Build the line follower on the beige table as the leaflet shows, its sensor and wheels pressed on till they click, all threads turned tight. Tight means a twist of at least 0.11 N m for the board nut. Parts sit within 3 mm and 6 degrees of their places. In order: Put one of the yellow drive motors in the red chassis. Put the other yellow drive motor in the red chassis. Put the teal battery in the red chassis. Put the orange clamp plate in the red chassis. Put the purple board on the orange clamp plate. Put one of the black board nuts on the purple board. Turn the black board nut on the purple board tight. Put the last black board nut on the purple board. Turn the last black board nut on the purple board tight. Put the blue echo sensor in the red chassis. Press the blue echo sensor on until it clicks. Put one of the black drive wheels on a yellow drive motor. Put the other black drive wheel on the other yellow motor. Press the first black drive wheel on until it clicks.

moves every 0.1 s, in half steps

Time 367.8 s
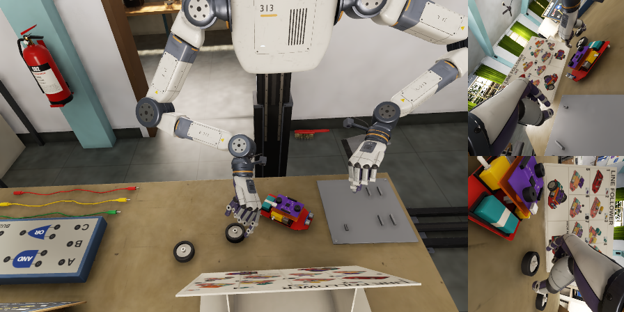C544 R493683366449577461561500421052t515502624i515593625m506544574r490540566l479539559e429634442 L580667382496588452572536560000t515463624i516443626m506456574r490459566l479461560e666595451

R496520497492490509500
R500510500497496504500
hold
hold
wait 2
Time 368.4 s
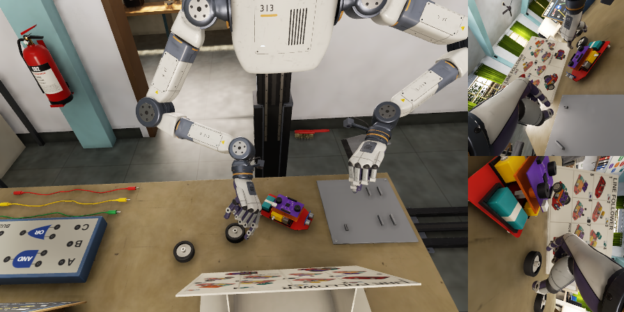C544 R492685366448574457564500423052t515502624i515593625m506544574r490540566l479539559e429634443 L580668382496588453572536560000t515463624i516443626m506456574r490459566l479461560e666595451

hold
L501500502
hold
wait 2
R497506499
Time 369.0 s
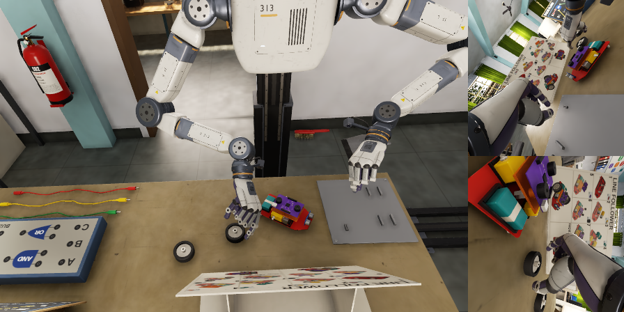C544 R492685366448574457564500423052t515502624i515593625m506544574r490540566l479539559e429634443 L580667382496588453572536560000t515463624i516443626m506456574r490459566l479461560e667595451

R497514499
R496518497
R496518497
R496516497
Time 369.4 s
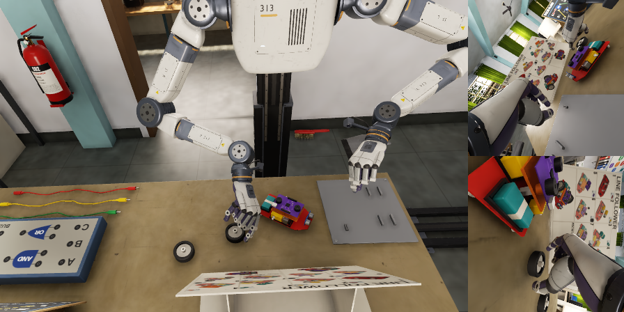C544 R492688365448574457564500423052t515502624i515593625m506544574r490540566l479539559e430634443 L580667382496588453572536560000t515463624i516443626m506456574r490459566l479461560e667595451

R497516499
R497514499
R497512499
R499510498
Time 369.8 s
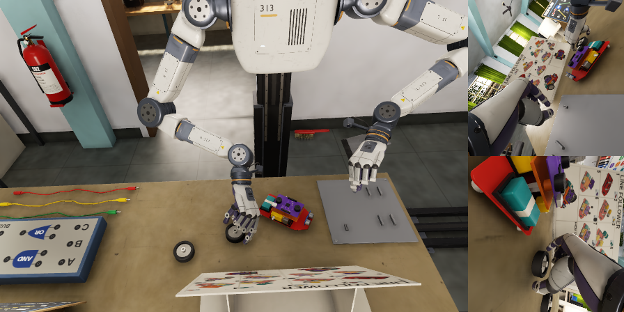C544 R491690365448574457564500423052t515502624i515593625m506544574r490540566l479539559e430635444 L580667382496588453572536560000t515463624i516443626m506456574r490459566l479461560e667595451

R499508498
hold
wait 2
Rt500507500i500488500
hold
